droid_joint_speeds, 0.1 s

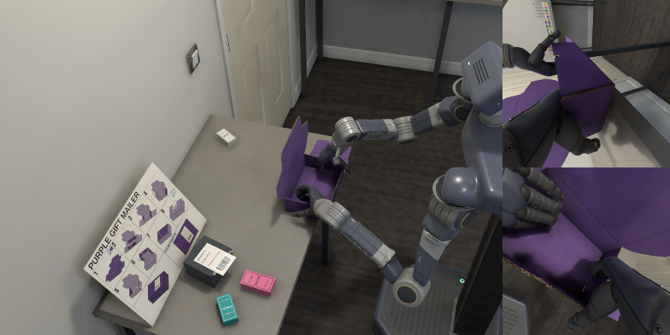R joints 13 45 -52 92 19 -110 40, 473 -85 904, -34 -12 -93, 94 -5 -33, 96, tips 15 -9 124, 21 104 125, 4 102 125, -13 103 121, -29 102 104. L joints 55 27 -70 100 49 -52 -95, 554 107 904, 81 2 -59, 1 100 5, 60, tips 15 -9 125, 21 -84 126, 4 -84 125, -12 -84 121, -28 -87 109. Torso joints 587. Base. Camera 172 1191 2377, 30 -60 -74, -93 -35 -9

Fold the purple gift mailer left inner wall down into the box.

[0.00, 0.00, 0.00, 0.00, 0.00, 0.00, 0.00, 0.15, 0.000, 0.000, 0.000, 0.000, 0.000, 0.000, 0.009, 0.004, 0.009, 0.000, 0.000, 0.000, 0.000, 0.000, 0.000, -0.04, 0.04, 0.03, 0.03, -0.02, -0.08, 0.11, 0.37, 0.000, 0.000, 0.000, 0.000, 0.000, 0.000, 0.000, 0.000, 0.000, 0.000, 0.000, 0.000, 0.000, 0.000, 0.000, 0.000, 0.000, 0.000, 0.00]
